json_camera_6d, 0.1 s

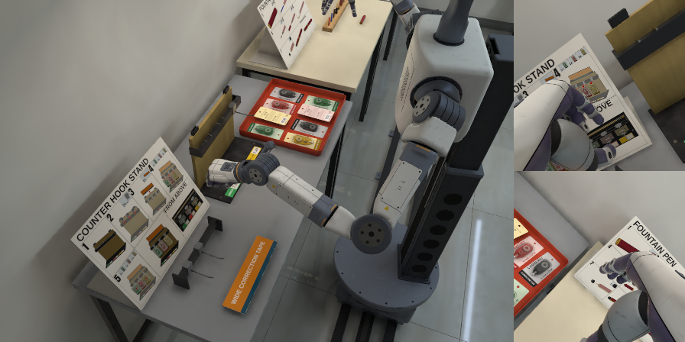R 322 -619 1738, 0 69 72, -98 -14 14, 96, tips 15 -12 123, 21 106 124, 4 106 125, -13 107 122, -28 104 102. L -115 34 1354, -24 51 82, 88 48 -4, 17, tips 15 -25 124, 15 -69 126, 7 -43 74, -10 -41 66, -21 -40 59. Base. Camera 1182, 0 -69 -72
{"right": {"position": [0.322, -0.619, 1.738], "rotation": [-0.193, 0.707, -0.680, -0.981, -0.137, 0.136], "gripper": 0.096, "thumb": [0.015, -0.012, 0.123], "index": [0.021, 0.106, 0.124], "middle": [0.004, 0.106, 0.125], "ring": [-0.013, 0.107, 0.122], "little": [-0.028, 0.104, 0.102]}, "left": {"position": [-0.115, 0.034, 1.354], "rotation": [0.417, -0.713, 0.564, 0.877, 0.479, -0.043], "gripper": 0.017, "thumb": [0.015, -0.025, 0.124], "index": [0.015, -0.069, 0.126], "middle": [0.007, -0.043, 0.074], "ring": [-0.010, -0.041, 0.066], "little": [-0.021, -0.040, 0.059]}, "base": [0.000, 0.000, 0.000]}

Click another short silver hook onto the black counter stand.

{"right": {"position": [0.322, -0.619, 1.738], "rotation": [-0.193, 0.708, -0.679, -0.981, -0.136, 0.136], "gripper": 0.096, "thumb": [0.015, -0.012, 0.123], "index": [0.021, 0.106, 0.124], "middle": [0.004, 0.106, 0.125], "ring": [-0.013, 0.107, 0.122], "little": [-0.028, 0.104, 0.102]}, "left": {"position": [-0.137, 0.102, 1.334], "rotation": [0.411, -0.705, 0.578, 0.875, 0.484, -0.031], "gripper": 0.016, "thumb": [0.015, -0.025, 0.124], "index": [0.015, -0.069, 0.125], "middle": [0.007, -0.043, 0.075], "ring": [-0.010, -0.041, 0.066], "little": [-0.021, -0.040, 0.059]}, "base": [0.000, 0.000, 0.000]}
